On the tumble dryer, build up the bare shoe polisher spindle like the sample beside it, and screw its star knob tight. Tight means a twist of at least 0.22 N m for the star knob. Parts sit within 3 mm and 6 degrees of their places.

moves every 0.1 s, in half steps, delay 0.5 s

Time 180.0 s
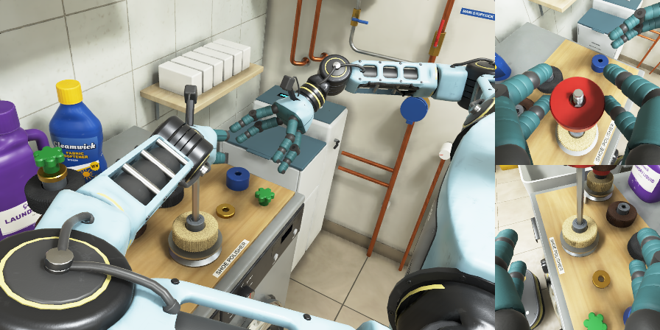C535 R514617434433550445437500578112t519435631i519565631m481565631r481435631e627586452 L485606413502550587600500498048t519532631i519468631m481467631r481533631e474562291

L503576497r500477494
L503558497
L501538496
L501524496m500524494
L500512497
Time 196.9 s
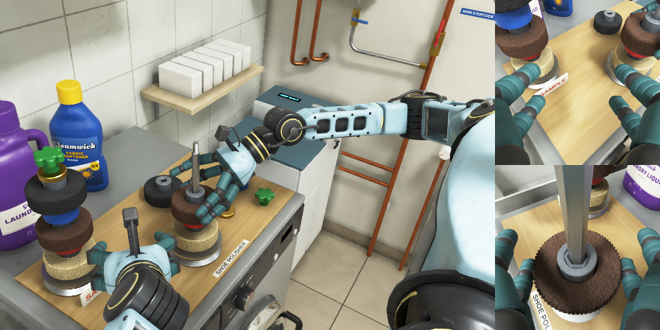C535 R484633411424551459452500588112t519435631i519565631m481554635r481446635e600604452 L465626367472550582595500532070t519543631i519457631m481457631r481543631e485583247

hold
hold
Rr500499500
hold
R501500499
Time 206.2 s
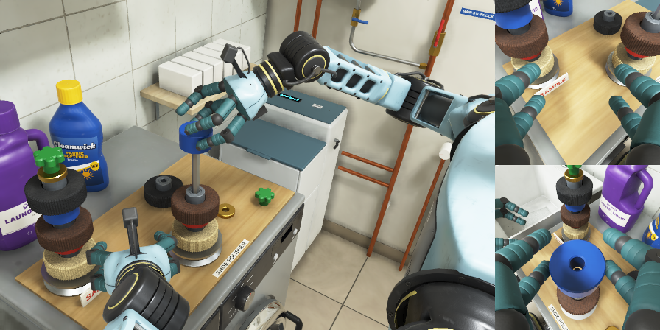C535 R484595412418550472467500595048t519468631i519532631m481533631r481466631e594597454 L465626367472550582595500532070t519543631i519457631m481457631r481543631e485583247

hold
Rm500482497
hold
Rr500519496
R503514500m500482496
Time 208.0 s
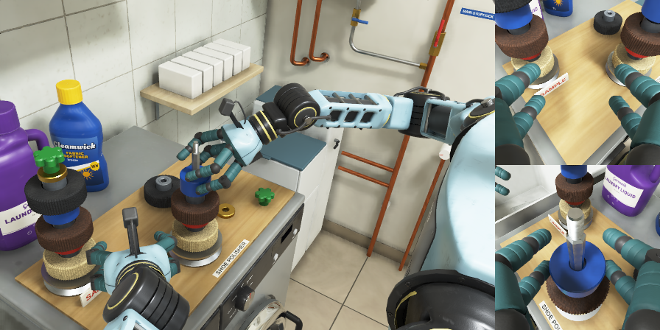C535 R484619412418550472467500595048t519468631i519532631m481533631r481467631e600603452 L465626367472550582595500532070t519543631i519457631m481457631r481543631e485583247

Rt500494500i500507500m500485497r500516497
Rt500489500i500511500m500491498r500510498
Rt500490500m500492499r500508499
Rm500494499r500506499
Rm500495499r500504499
Rm500497499r500503499
Rm500498500r500501500
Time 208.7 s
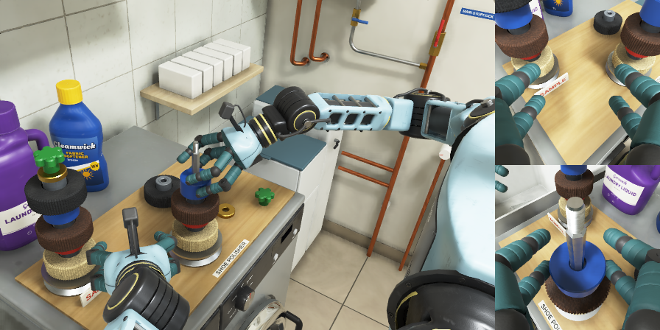C535 R484620412418550472467500595053t519465631i519534631m481534631r481467631e601604452 L465626367472550582595500532070t519543631i519457631m481457631r481543631e485583247

Rm500499500r500499500
Rm500501500r500498500
Rm500503500r500497500
Rm500504500r500496500
Rm500506500r500495500
Rm500506500r500495500
Rr500496500
Rr500497500
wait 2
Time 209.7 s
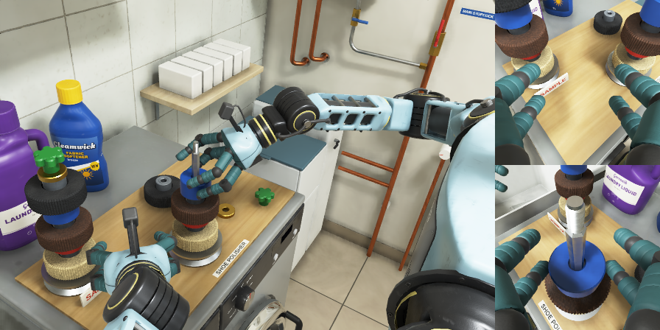C535 R484620412418550472467500595069t519457631i519543631m481537631r481462631e601604452 L465626367472550582595500532070t519543631i519457631m481457631r481543631e485583247

R520488508t500489500i500512500m500512500r500488500
R542476520t500480501i500523500m500522501r500478501
R562466542501504501500m500521500r500479500
R569466564501508501500t500487499
R548482589500514500500m500506499r500494499
R519502605500518500500
R485522609500522500500
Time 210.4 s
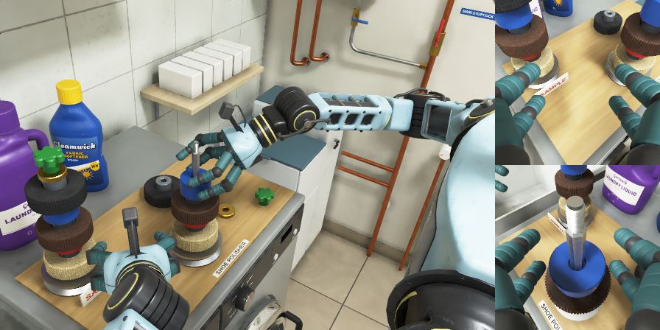C535 R484620412418550472467500595073t519455631i519544631m481544631r481456631e601603452 L465626367472550582595500532070t519543631i519457631m481457631r481543631e485583247

R460536605500524500500
R439546591500524500500
R426552579500524500500
R416560564501524499500
R413566550503524500500
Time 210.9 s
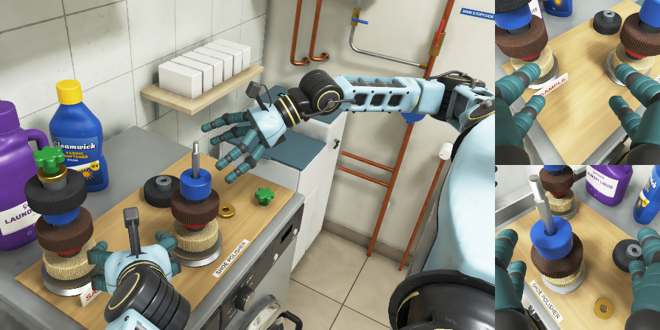C535 R495615426416550478474500597112t519435631i519565631m481565631r481435631e616593454 L466626367472550582595500532070t519543631i519457631m481457631r481543631e485583247

R419574534501522501500
R431578524501516501500
R451572512
R468558505501506501500
R483536501
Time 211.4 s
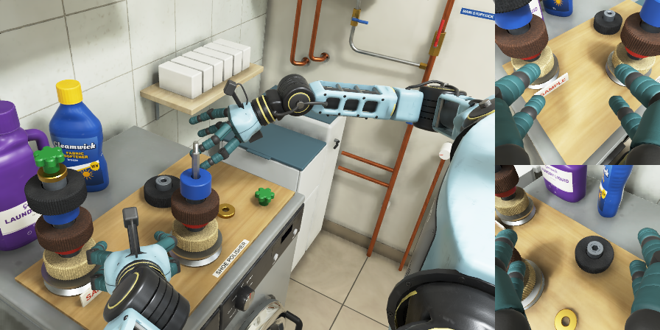C535 R482625446414550491490501600112t519435631i519566631m481565631r481434631e606601453 L465626367472550582595500532070t519543631i519457631m481457631r481543631e485583247

hold
hold
R501500499
hold
hold
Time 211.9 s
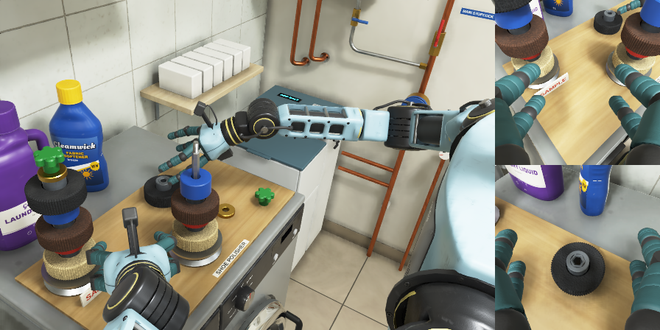C535 R468640452413550500500500600112t519435631i519566631m481565631r481434631e593610448 L465626367472550582595500532070t519543631i519457631m481457631r481543631e485583247

R496516499
R490534499t500506500i500495500m500495500r500505500
R483552498
R482556499m500495500r500505500
R483554501t500501500i500498500r500502500
R486548500t500506501i500491502m500491502r500509502
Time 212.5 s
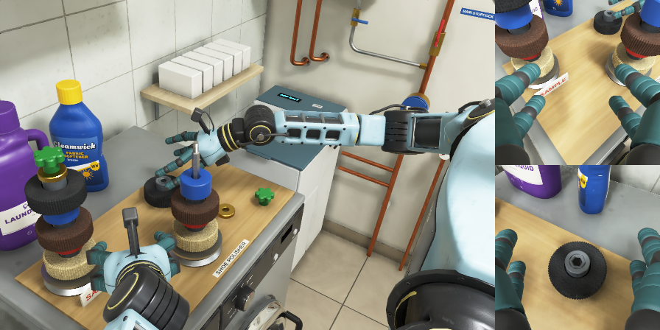C535 R467642452413550501501500600112t519435631i519566631m481565631r481434631e591611447 L465626367472550582595500532070t519543631i519457631m481457631r481543631e485583247

R490536499t500501500i500498500m500499500r500501500
R493526499
Rt500497500
Rt500498500i500502499
hold
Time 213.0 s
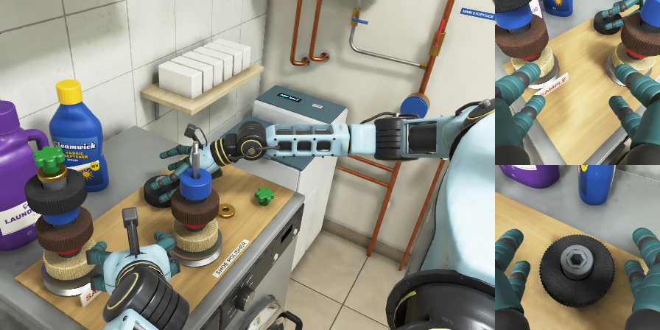C535 R463653452413550501501500600104t519441631i519560631m481560631r481440631e587614444 L465626367472550582595500532070t519543631i519457631m481457631r481543631e485583247

Rt500506500i500495500m500496500r500505500
Rt500510500i500490500r500510500
Rt500506500i500495500m500496500
Rt500504500i500496500m500496500r500503500
Rt500502500i500497500m500496500r500497500
Rt500501500i500498500m500498500r500502500
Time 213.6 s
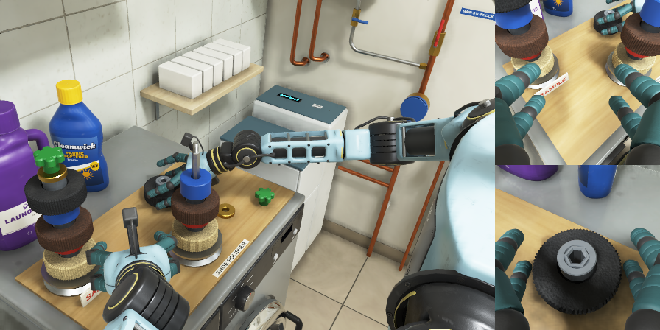C535 R462658452413550501501500600102t519441631i519559631m481558631r481441631e584616443 L465626367472550582595500532070t519543631i519457631m481457631r481543631e485583247

Rt500505501i500491501m500492502r500509501
Rt500509501i500485501m500485502r500518501
Rt500512500i500481500m500480501r500521500
hold
Rt500493499i500510499m500497499r500501499
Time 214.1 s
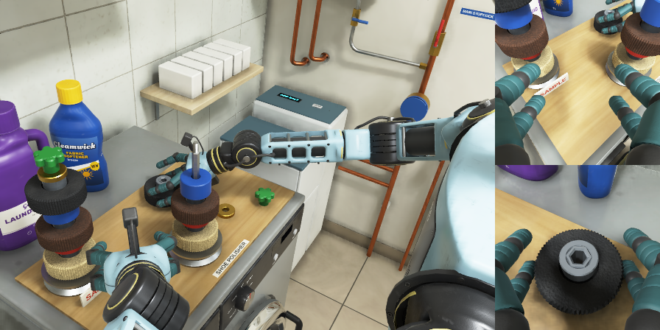C535 R462658452413550501501500600086t519449631i519552631m481554631r481448631e584616443 L465626367472550582595500532070t519543631i519457631m481457631r481543631e485583247

Rr500501499
Rm500497499r500502499
Rm500496499r500504500
Rm500495500
Rr500505501
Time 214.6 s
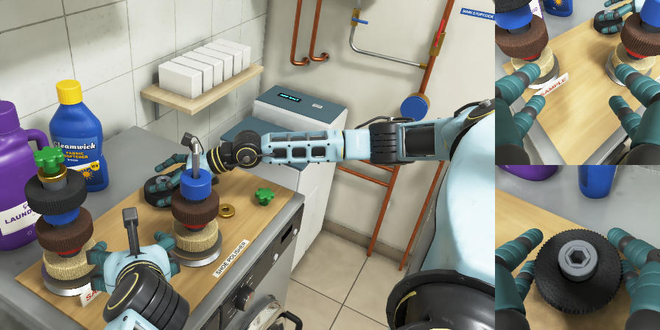C535 R462658452413550501501500600057t519461632i519534632m481551632r481450632e584616443 L465626367472550582595500532070t519543631i519457631m481457631r481543631e485583247

Rm500495501r500506501
R501488499m500494501
R501468499r500507501
R503438497
R505410494500498500500m500493501r500508501
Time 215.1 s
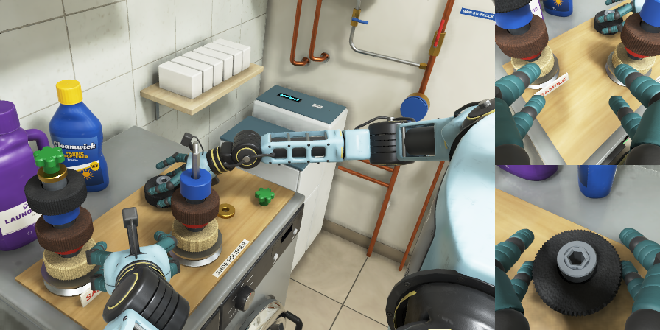C535 R462658452413550501501500600082t519451631i519549631m481551630r481448630e584616443 L465626367472550582595500532070t519543631i519457631m481457631r481543631e485583247

R508390488500496500500
R511378483500494500500m500492501r500508501
R513374477500490500500r500509501
R517374473500488500500
R523378464500484500500m500491502r500510501
R527380454500480500500
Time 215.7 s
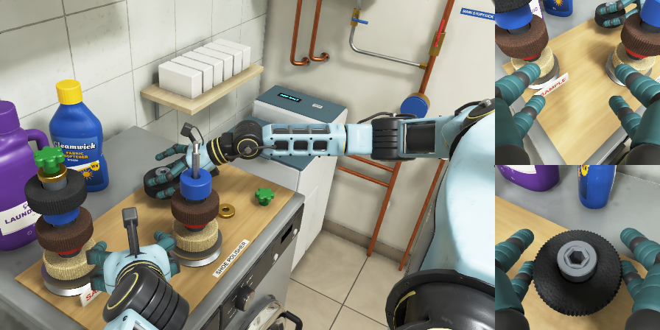C535 R462650452413550501501500600082t519451631i519549631m481551630r481449631e586614444 L465626367472550582595500532070t519543631i519457631m481457631r481543631e485583247

R531384447500478500500r500510501
R533388441500474500500m500490501r500511501
R536394435500472500500
R537396431500470500500m500489501
R541404424499468499500r500512501
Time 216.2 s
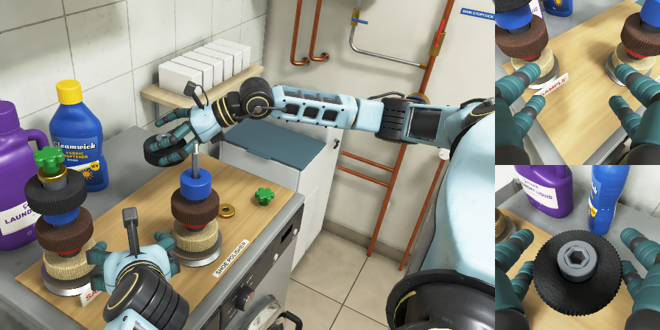C535 R464624447413550496495500600082t519451631i519549631m481551631r481449631e588605450 L465626367472550582595500532070t519543631i519457631m481457631r481543631e485583247

R545414416499464499500m500488501
R548436413500460500500m500488500r500513501
R548466413500458500500
R541494421499460501500m500487500
R535512434497466500500r500514501
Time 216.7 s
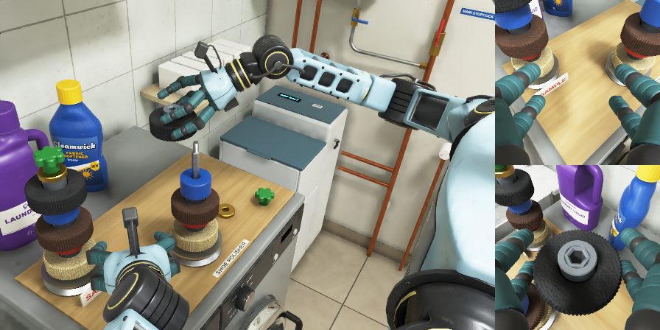C535 R471600435416550481477499597082t519451631i519549631m481551631r481449631e590597453 L465626367472550582595500532070t519543631i519457631m481457631r481543631e485583247

R524514454499474501500
R515510475r500515501
Rm500487501
hold
Rm500486501r500516501
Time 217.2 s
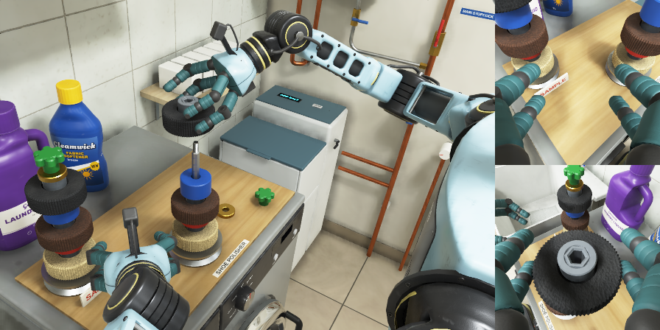C535 R481589417424551459452499588082t519451631i519549631m481551631r481449631e590595454 L465626367472550582595500532070t519543631i519457631m481457631r481543631e485583247

hold
R501500499
R503504500m500485501r500517501
R503510500500498500500r500517500
R503516500
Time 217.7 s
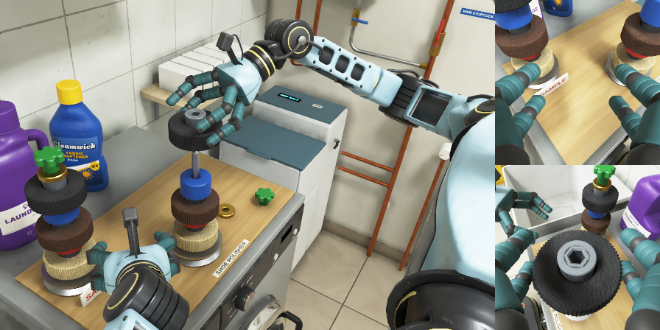C535 R484591411429550450442500582082t519451631i519549631m481550631r481449631e590596453 L465626367472550582595500532070t519543631i519457631m481457631r481543631e485583247

R503520500r500518500
R503522500m500484501
R504522498
R504524498m500483501r500518500
R501524499
R501522499
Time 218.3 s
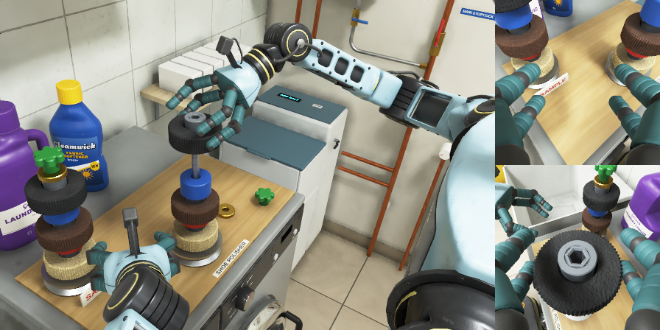C535 R484593411430550449442500581082t519451631i519549631m481551631r481450631e591597453 L465626367472550582595500532070t519543631i519457631m481457631r481543631e485583247

R501520499m500482501r500519500
R504514498
hold
Rm500481500
Rr500520500
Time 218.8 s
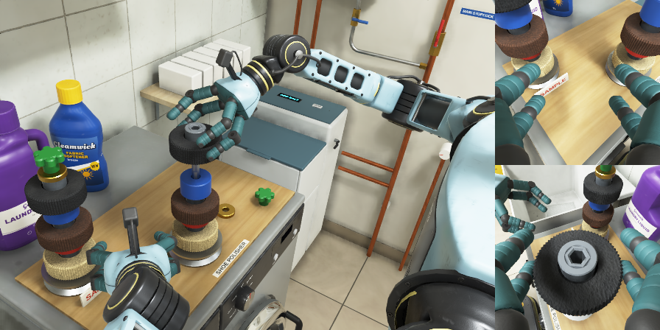C535 R484598411430550449442500581082t519451631i519549631m481551631r481450631e592599453 L465626367472550582595500532070t519543631i519457631m481457631r481543631e485583247

hold
Rm500481500
R501510499m500480500
R501532499r500521500
R503548500
R503554500
R503544500
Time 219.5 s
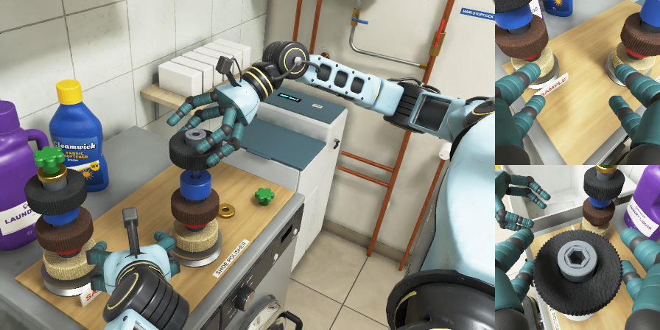C535 R484601411430550449442500581082t519451631i519549631m481550631r481450631e593600453 L465626367472550582595500532070t519543631i519457631m481457631r481543631e485583247

R503532500m500479500r500522500
R503518500
R501508499
Rr500523500
Rm500478500
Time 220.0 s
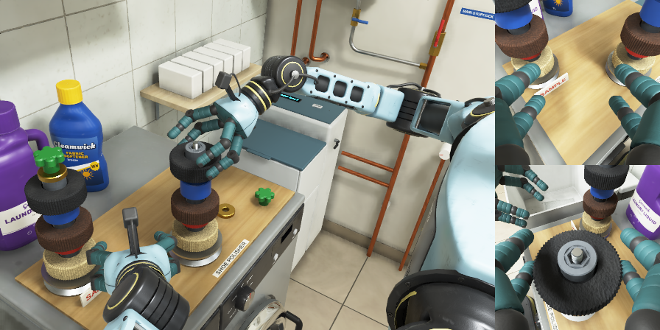C535 R484609411430550449441500581082t519451631i519549631m481550631r481450631e595602452 L465626367472550582595500532070t519543631i519457631m481457631r481543631e485583247

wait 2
Rt500499500i500501500m500500501r500501500
Rt500495501i500505501m500504501r500496501
Rt500490501i500511501m500509501r500491501
Rt500489501i500511501m500511501r500489501
Rt500489499i500513499m500510500r500491500
Rt500492499m500508499r500492499
hold
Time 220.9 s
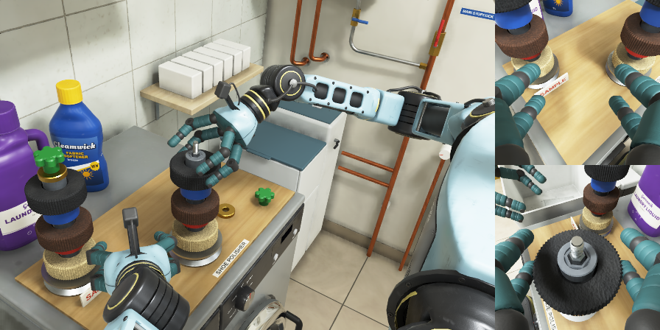C535 R484612411430550449442500581082t519451631i519549631m481551631r481449631e596604452 L465626367472550582595500532070t519543631i519457631m481457631r481543631e485583247

hold
hold
R520492513503500497500
R542488528504502493500
R564502549511502485500
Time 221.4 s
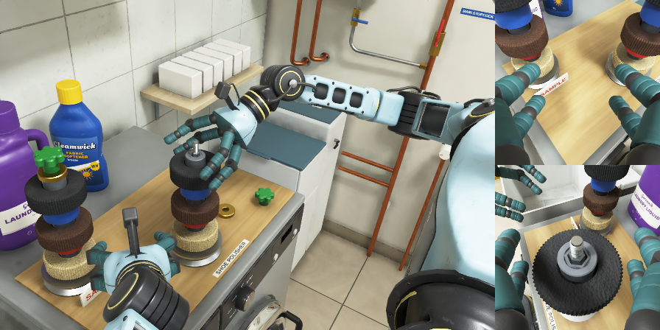C535 R484612411430550449442500581112t519436631i519564632m481564632r481437632e596604452 L465626367472550582595500532070t519543631i519457631m481457631r481543631e485583247

R574522558516504477500t500506500i500494500m500494500r500506500
R570546563522504468500t500512500i500488500m500488500r500512500
R560562562523504464500i500488500m500488500r500512500
R546572559524504462500t500511500i500489500m500489500r500511500
R536578558526504461500t500511500i500489500m500489500r500511500
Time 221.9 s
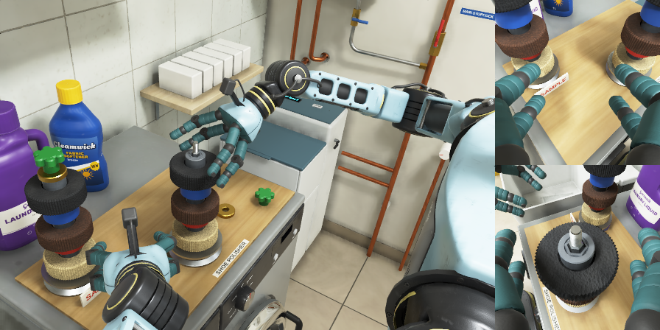C535 R488611414431552451442500582112t519434631i519566631m481566631r481434631e598602452 L465626367472550582595500532070t519543631i519457631m481457631r481543631e485583247

R527580556526504461500t500511497i500489497m500489497r500511496
R517580555526506461500t500511492i500489493m500489493r500511492
R507578548526506461500t500514485i500487486m500487486r500514485
R499574540526506461500t500515483i500484483m500484483r500516483
R492570529526506461500t500512486i500487485m500487485r500513486
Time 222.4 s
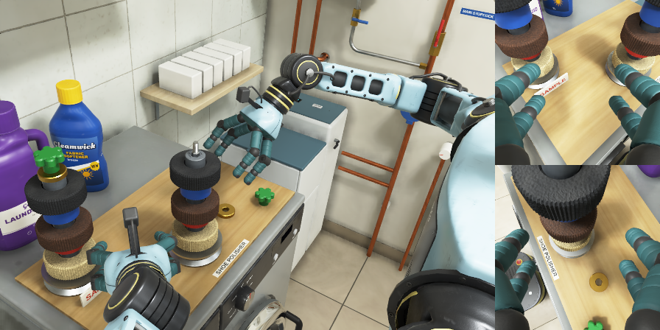C535 R501623427444574462444500583089t519448631i519553631m481553631r481447631e607596454 L465626367472550582595500532070t519543631i519457631m481457631r481543631e485583247

R488564519526506461500t500503496i500496496m500496496r500503497
R483560509524504462500t500503499i500496498m500496498r500504498
R482556502524504462500t500502498i500497497m500497497r500503497
R481554496523504464500t500503498i500496498m500496498r500504498
R484548493519504468500t500504497i500493497m500493497r500507497
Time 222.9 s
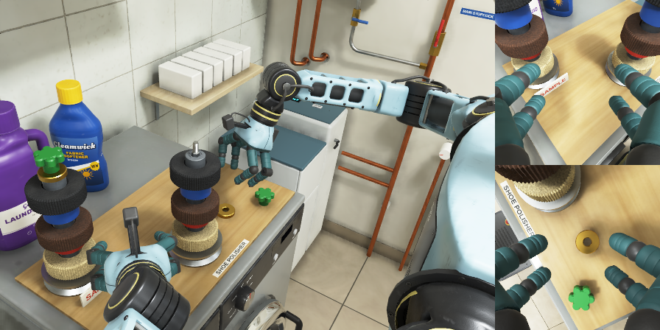C535 R503640439467592479448501585048t519469616i519533618m481533618r481468617e599598454 L465626367472550582595500532070t519543631i519457631m481457631r481543631e485583247

R490532493513502480500t500500499i500499498m500500498r500500498
Rt500501499i500498499m500498499r500502499
Rt500498500i500502499m500502499r500498499
hold
hold
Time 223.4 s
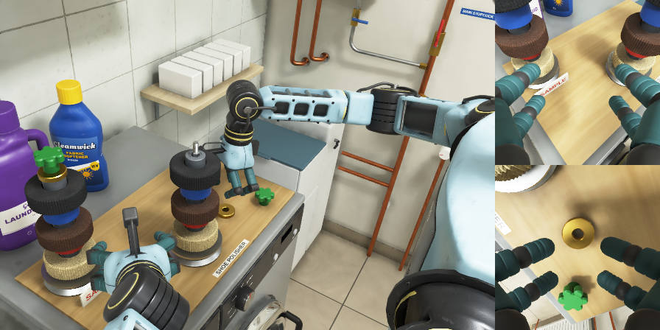C535 R500654441494600495451501587036t519474611i519526612m481526612r481474612e582601450 L465626367472550582595500532070t519543631i519457631m481457631r481543631e485583247

Rr500499500
R501506499
R501522499
R503536500
R503546500
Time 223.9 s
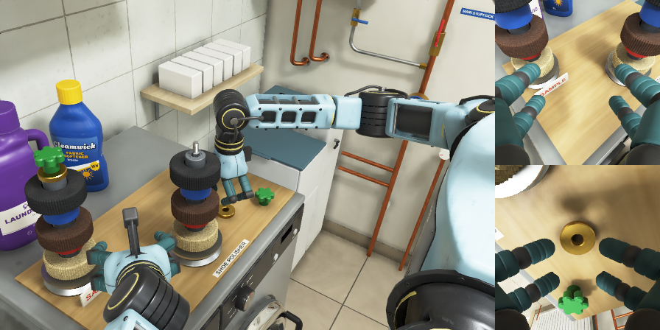C535 R499657440500600500451500587035t519474610i519526611m481526611r481475610e576602447 L465626367472550582595500532070t519543631i519457631m481457631r481543631e485583247

R503546500
R503544500
R503534500
R503526500
R503516500
hold
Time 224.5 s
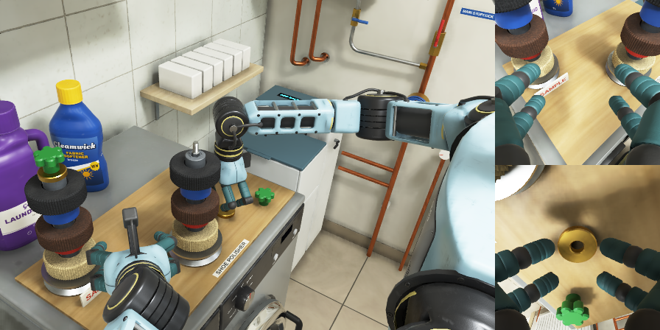C535 R499662440500600500451500587035t519474610i519526611m481526611r481474610e576603446 L465626367472550582595500532070t519543631i519457631m481457631r481543631e485583247

hold
hold
Rt500511499i500489499m500489499r500511499
hold
Rt500511499
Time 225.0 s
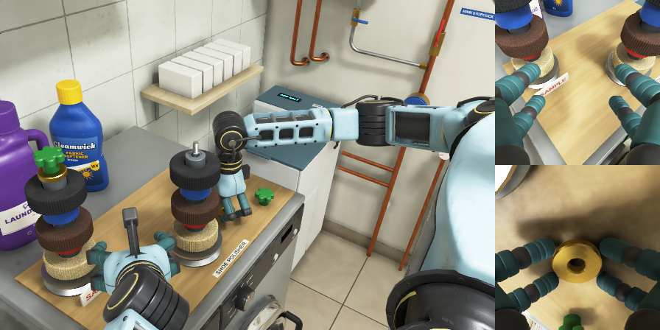C535 R499669441500600500451500587035t519474610i519526610m481526610r481474610e576606445 L465626367472550582595500532070t519543631i519457631m481457631r481543631e485583247

Rt500500499i500498499m500499499r500501499
Rt500501497i500496496m500496496r500504496
Rt500502497i500495496m500495496
hold
hold
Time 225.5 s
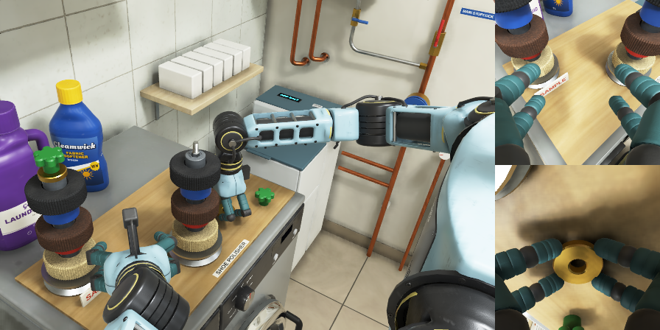C535 R499669440500600500451500587024t519481610i519521610m481521610r481480610e576606445 L465626367472550582595500532070t519543631i519457631m481457631r481543631e485583247

R501480499
R501454499
R500418500
R501392501
R500376503500502500500
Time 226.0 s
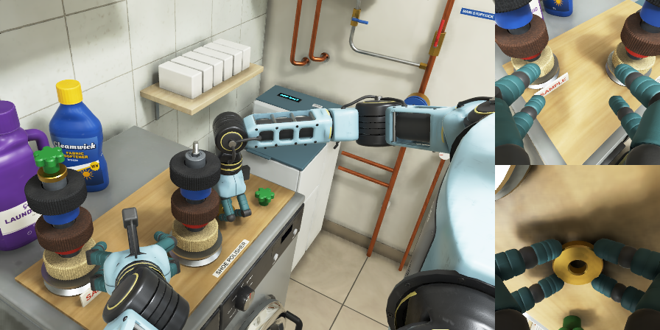C535 R499669441500600500451500587024t519480609i519521609m481521609r481479609e576606445 L465626367472550582595500532070t519543631i519457631m481457631r481543631e485583247

R499368504
R496366507
R495366509499502499500
R490366510499504499500e473436502
R488368513500506497500e470420500
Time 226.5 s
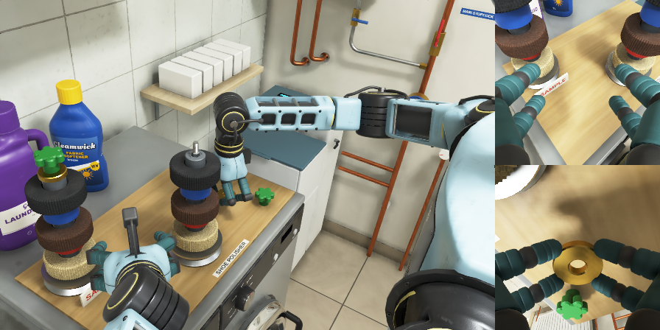C535 R499656441500600500451500587024t519480609i519521609m481521609r481479609e576602447 L465626367472550582595500532070t519543631i519457631m481457631r481543631e485583247

R482368516501508499500e470402497
R478370515500510500500e467392488
R472372507500512500500e464390477
R467376494500514500500e459392465
R465396462501516501500e455408458
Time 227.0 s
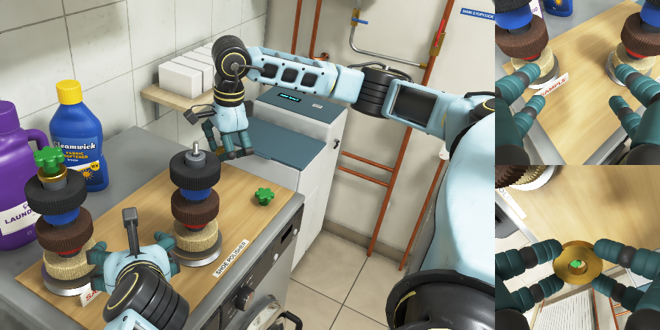C535 R498628443500600499453500588024t519480609i519521609m481521609r481479609e573591449 L465626367472550582595500532070t519543631i519457631m481457631r481543631e485583247

R465422426501518501500e457428455
R470464398501518501500e465454462
R478500383500516500500
R486528386500514500500
R491540396499512501500
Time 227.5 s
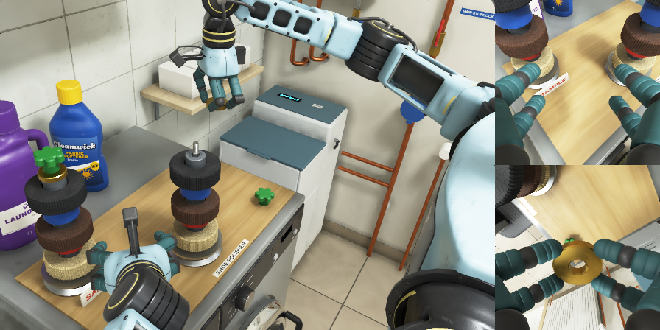C535 R491601444501600499461501592024t519480609i519521609m481521609r481479609e566569446 L465626367472550582595500532070t519543631i519457631m481457631r481543631e485583247

R494540415
R498532435499506501500
R501520460
hold
hold
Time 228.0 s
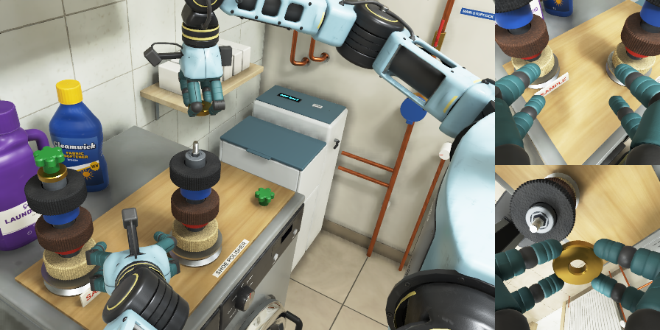C535 R485597422501600500472500596024t519480609i519521609m481521609r481479609e559559439 L465626367472550582595500532070t519543631i519457631m481457631r481543631e485582247

hold
hold
R503498500
hold
R503502500
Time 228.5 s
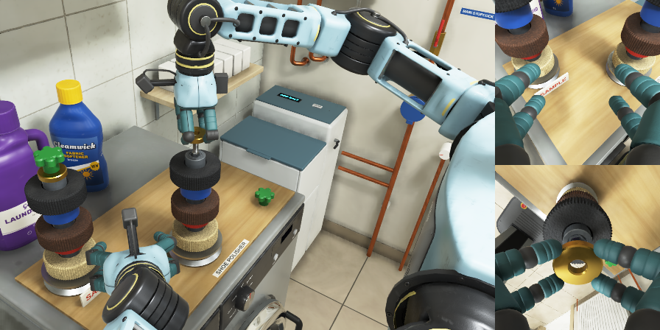C535 R484602412500600500476500597024t519480609i519521609m481521609r481479609e556562437 L465626367472550582595500532070t519543631i519457631m481457631r481543631e485582247

R504508501
R504514501
R504520501
R503522500
R503524500
R504522498
R504522498
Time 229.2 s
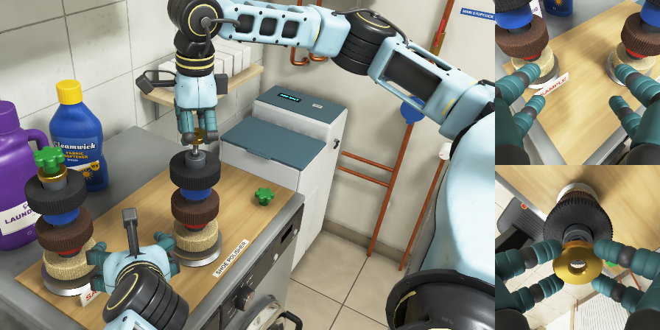C535 R484603412500600500476500597024t519480609i519521609m481521609r481479609e556562437 L465626367472550582595500532070t519543631i519457631m481457631r481543631e485582247

R503520500
R503516500
R504510501
hold
hold
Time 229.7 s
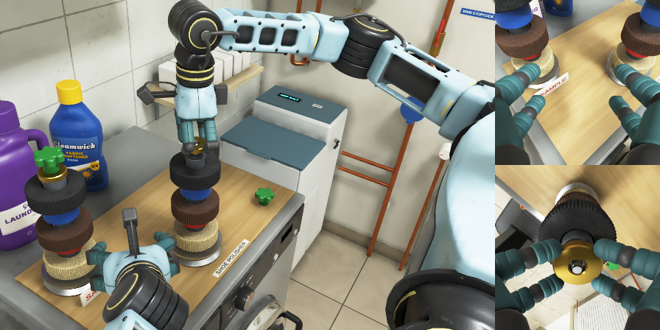C535 R485608412500600500475500597024t519480609i519521609m481521609r481479609e556564438 L465626367472550582595500532070t519543631i519457631m481457631r481543631e485582247

R503500500
hold
hold
Rt500501501i500497501m500497501r500503501
Rt500491512i500507512m500507512r500493512
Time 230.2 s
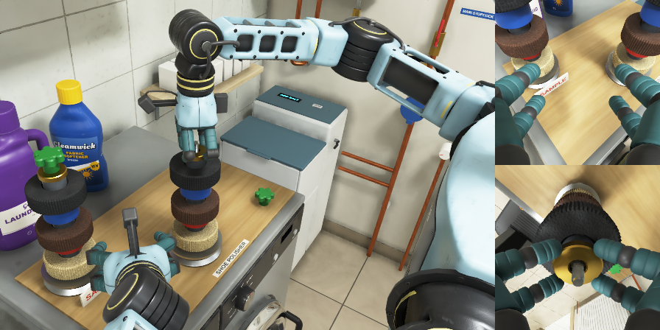C535 R485611412500600500476500597024t519480609i519521609m481521609r481479609e556566438 L465626367472550582595500532070t519543631i519457631m481457631r481543631e485582247

Rt500475521i500526522m500526522r500474522
Rt500458519i500538521m500538521r500462521
Rt500465511i500535513m500535513r500465513
Rt500478503
Rr500490500
Rt500496500i500507499m500507499r500493499
Rm500505499
R510488504
R520468511500498500500
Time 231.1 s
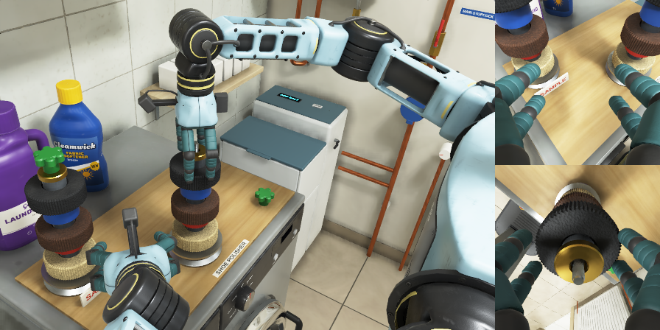C535 R485611411500600500476500597093t519443631i519552632m481552632r481448632e556566438 L465626367472550582595500532070t519543631i519457631m481457631r481543631e485582247

R542462528500492500500t500512500i500489500m500489500r500511500
R572470548500488500500r500512500
R594492566500484500500i500489499m500489499
R603512580499482499500t500509499i500491499m500490499r500510499
R599534587499482499500t500510499i500490499m500490499r500510499
